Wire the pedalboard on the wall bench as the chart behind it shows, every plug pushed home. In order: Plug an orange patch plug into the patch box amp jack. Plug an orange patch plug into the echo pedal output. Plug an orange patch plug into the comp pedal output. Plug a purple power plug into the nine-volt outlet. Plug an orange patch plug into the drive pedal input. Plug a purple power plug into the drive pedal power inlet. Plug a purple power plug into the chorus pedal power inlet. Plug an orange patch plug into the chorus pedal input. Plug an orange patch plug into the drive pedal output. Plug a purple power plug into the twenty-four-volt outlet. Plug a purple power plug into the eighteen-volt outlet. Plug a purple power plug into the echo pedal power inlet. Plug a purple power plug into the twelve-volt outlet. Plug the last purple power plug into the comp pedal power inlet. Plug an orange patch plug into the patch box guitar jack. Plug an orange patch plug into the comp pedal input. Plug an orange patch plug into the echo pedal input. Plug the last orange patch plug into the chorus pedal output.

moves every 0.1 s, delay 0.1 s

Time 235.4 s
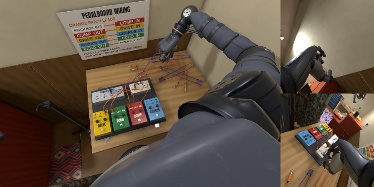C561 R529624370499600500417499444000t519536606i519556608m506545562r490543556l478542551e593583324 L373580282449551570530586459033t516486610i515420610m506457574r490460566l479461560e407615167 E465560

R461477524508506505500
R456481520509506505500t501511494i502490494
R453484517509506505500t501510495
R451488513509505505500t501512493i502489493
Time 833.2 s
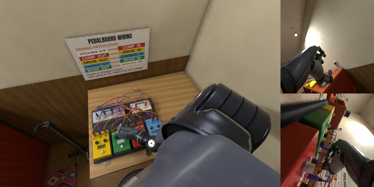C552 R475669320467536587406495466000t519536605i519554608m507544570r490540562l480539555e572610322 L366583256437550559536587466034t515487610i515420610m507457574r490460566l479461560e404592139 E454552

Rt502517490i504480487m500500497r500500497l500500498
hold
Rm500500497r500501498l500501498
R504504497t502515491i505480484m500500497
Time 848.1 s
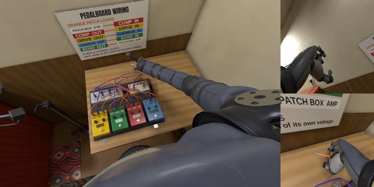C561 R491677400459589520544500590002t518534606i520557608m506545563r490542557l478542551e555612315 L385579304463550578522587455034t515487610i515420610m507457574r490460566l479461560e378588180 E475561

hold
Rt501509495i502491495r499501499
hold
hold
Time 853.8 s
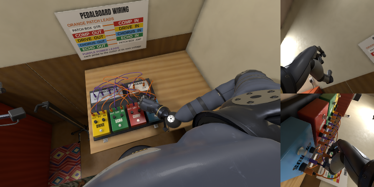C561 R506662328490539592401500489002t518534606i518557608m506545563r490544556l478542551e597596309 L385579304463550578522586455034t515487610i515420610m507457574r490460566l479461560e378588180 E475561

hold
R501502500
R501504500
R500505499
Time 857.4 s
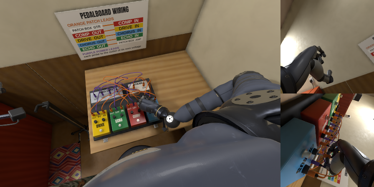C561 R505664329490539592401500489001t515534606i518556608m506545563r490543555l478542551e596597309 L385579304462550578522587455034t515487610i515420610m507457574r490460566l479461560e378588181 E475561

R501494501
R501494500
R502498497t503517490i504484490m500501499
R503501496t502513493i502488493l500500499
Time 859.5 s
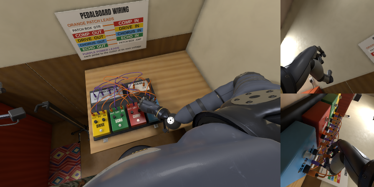C561 R506664327490539592401500489002t515534607i519556608m506545563r490543555l478542551e597597308 L385579304463550578522587455034t515487610i515420610m507457574r490460566l479461560e379588181 E475561

Rt503518489i504482487
Rt504521487i504480485
R502502501
R502503502
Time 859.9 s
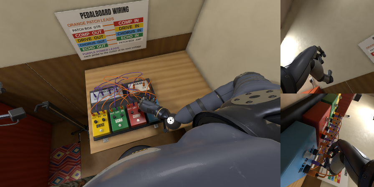C561 R506664327490539592401500489001t515534606i519556608m506545563r490543555l478542551e597597308 L385579304463550578522587455034t515487610i515420610m507457574r490460566l479461560e379588181 E475561

R502503503
R503504503
R503504503
R503505503
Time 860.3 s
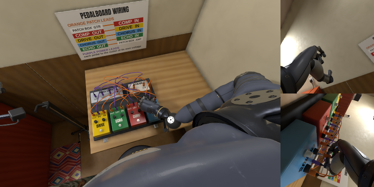C561 R507664328490539592401499489001t515535606i519557608m506545563r490543555l478542551e597597308 L385579304463550578522587455034t515487610i515420610m507457574r490460566l479461560e379588181 E475561

R504507502
R501500500500500500500
Rt504519489
hold
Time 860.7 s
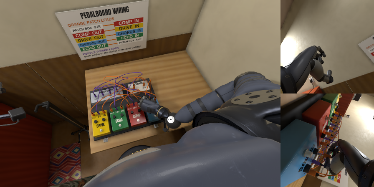C561 R507664328490539592401499489001t515535606i519556608m506545563r490543555l478542551e597597308 L385579304463550578522587455034t515487610i515420610m507457574r490460566l479461560e379588181 E475561

hold
hold
hold
R501498501500500499500
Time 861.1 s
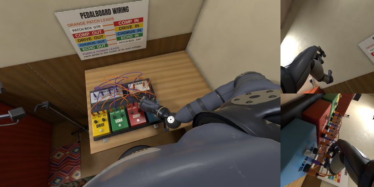C561 R507664328490539592401499489001t515535606i519556608m506545563r490543555l478542551e597597308 L385579304463550578522587455034t515487610i515420610m507457574r490460566l479461560e379588181 E475561

R501495502
R498495503t503518489i504481486
R497497503t502514493i503484490m500501499l501500499
R496499503t504511495i502489494
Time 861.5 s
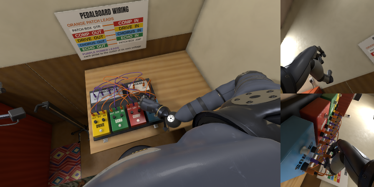C561 R506662329490539592401500489001t515535606i519556608m506545563r490543555l478542551e597596308 L385579304462550578522586455034t515487610i515420610m507457574r490460566l479461560e378588180 E475561

R497501503t504510495
R498501502
Rl500500501
Rt503513493i502488493m500500501
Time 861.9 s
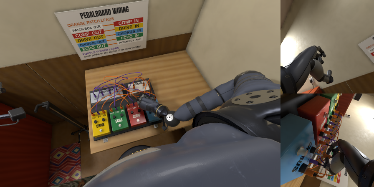C561 R505663330490539592401500489002t516534607i519556608m506546562r490543555l478542550e597596309 L385579304462550578522587455034t515487610i515420610m507457574r490460566l479461560e378588181 E475561

Rt503515492i502486491
Rt504517490i504484490
Rt504519489i504482488
Rt503515492i503486492m500500499l500500499
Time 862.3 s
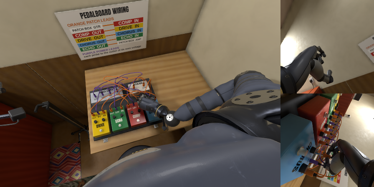C561 R505663330490539592401500489002t516534607i518556608m506546563r490543555l478542551e597596309 L385579304462550578522587455034t515487610i515420610m507457574r490460566l479461560e378588180 E475561

R499501500t502511495i502490495
R499502500
R499503500i502490494l501500500
R500504500t503512494i502488493m500500501l501500501
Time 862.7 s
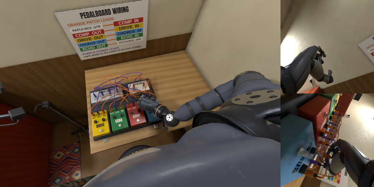C561 R505663330490539592401500489002t515534607i519556609m506546562r490543555l477542550e597597309 L385579304462550578522587455034t515487610i515420610m507457574r490460566l479461560e378588180 E475561

R500505500t504514493i503487492
R501506500t504516491i502485490
Rt504518489i500484489
Rt505520488i503482488
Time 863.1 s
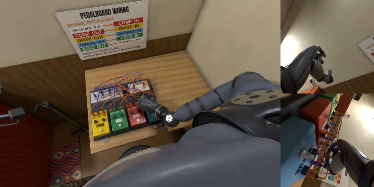C561 R505664330490539592401499489002t515534607i519556608m506546563r490543555l478542551e596598309 L385579304463550578522587455034t515487610i515420610m507457574r490460566l479461560e378588181 E475561

R500503502t506522487i504480486
hold
hold
hold
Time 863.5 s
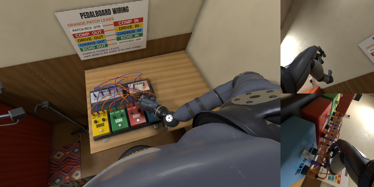C561 R505664330490539592401500489002t514534607i519556608m506546563r490543555l478542551e596598309 L385579304463550578522587455034t515487610i515420610m507457574r490460566l479461560e378588181 E475561

R500499502
R500495502
R499495503
R499497503
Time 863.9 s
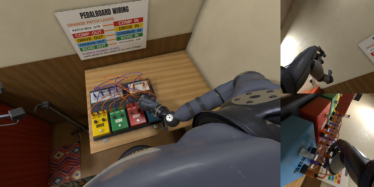C561 R505663330490539592401500489002t516534607i519556608m506546563r490543555l478542551e597597308 L385579304462550578522586455034t515487610i515420610m507457574r490460566l479461560e378588180 E475561

R499499503t504518489i504484489
R499501503
R499501503t504520488i504482488
Rt504522487i505480486
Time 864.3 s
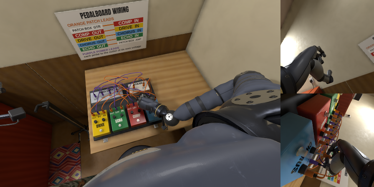C561 R505663331490539592401500489002t516534607i519556608m506546563r490543555l478542551e596597309 L385579304462550578522587455034t515487610i515420610m507457574r490460566l479461560e378588181 E475561

hold
hold
R499501500
hold
R499502500
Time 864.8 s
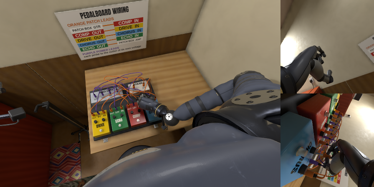C561 R504663331490539592401500489002t516534607i519556608m506546563r490543555l478542551e596597309 L385579304462550578522587455034t515487610i515420610m507457574r490460566l479461560e378588181 E475561

R500504501
R500505501
R500505500
hold
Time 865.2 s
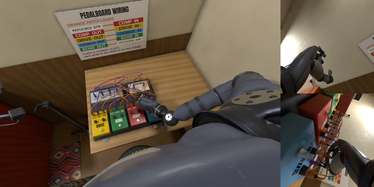C561 R504664331490539592401500489002t516534607i519556608m506546563r490543555l478542551e596597309 L385579304462550578522587455034t515487610i515420610m507457574r490460566l479461560e378588181 E475561

hold
hold
R501500500
R501496500
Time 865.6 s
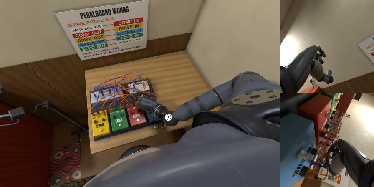C561 R504664331490539592401499490002t515534607i519556608m506546563r490543555l478542551e596598309 L385579304463550578522587455034t515487610i515420610m507457574r490460566l479461560e378588181 E475561

R501496498
R502498496
R503500494t504518490i504484489
R503501493t503514493i503487492m500500499l500500499
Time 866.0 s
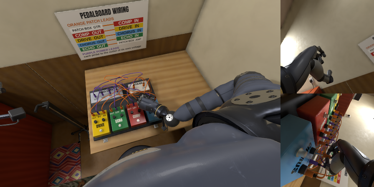C561 R505663329490539592401500489002t516534607i519556608m506546563r490543555l478542551e597597308 L385579304463550578522586455034t515487610i515420610m507457574r490460566l479461560e378588180 E475561

Rt503511494i502490494
hold
Rl500500501
hold
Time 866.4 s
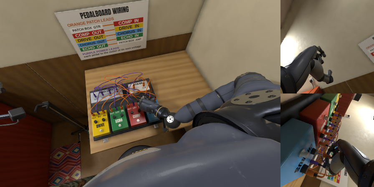C561 R506663328490539592401500489002t517534607i518556609m506546562r490543555l478542550e597597308 L385579304463550578522587455034t515487610i515420610m507457574r490460566l479461560e378588180 E475561

hold
R499500500
hold
R499501500
R500503500
